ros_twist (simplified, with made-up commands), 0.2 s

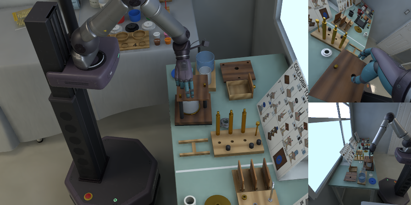R 482 18 186, 5 1 -100, 18 -98 0, 74, tips 15 4 125, 24 92 125, 6 92 125, -10 40 66, -21 39 59. Base. Camera 726 -1293 1490, -21 66 -72, 97 20 -10

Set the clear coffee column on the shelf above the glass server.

twist: {linear: {x: 0.047, y: 0.208, z: 0.058}, angular: {x: -0.04, y: 0.02, z: 0.31}}
gripper: {position: 0.066}
thumb: {thumb_x: -0.002, thumb_y: 0.008, thumb_z: -0.001}
index: {index_x: 0.000, index_y: -0.006, index_z: 0.000}
middle: {middle_x: 0.000, middle_y: -0.006, middle_z: 0.000}
ring: {ring_x: 0.000, ring_y: 0.000, ring_z: -0.001}
little: {little_x: 0.001, little_y: 0.000, little_z: -0.003}
cmd_vel: {linear: {x: 0.000, y: 0.000}, angular: {z: 0.00}}
